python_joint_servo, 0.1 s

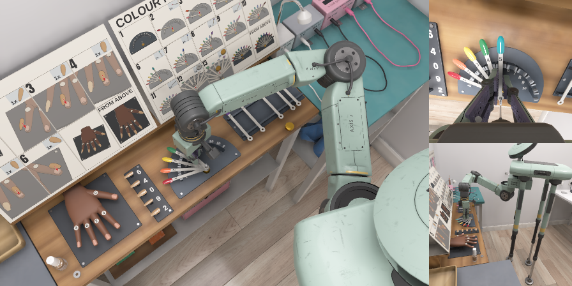R joints 18 107 -82 118 -71 89 -111, 525 285 43, 0 0 -100, 53 -85 0, 8. Torso joints 554. Base. Camera 109 338 1048, 40 -10 -91, -24 -97 1
arm.servo_j([0.321, 1.869, -1.424, 2.068, -1.242, 1.553, -1.935])
arm.gripper.move(0.008)
torso.move(0.554)
base.move(0.000, 0.000, 0.000)

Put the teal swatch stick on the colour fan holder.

arm.gripper.move(0.022)
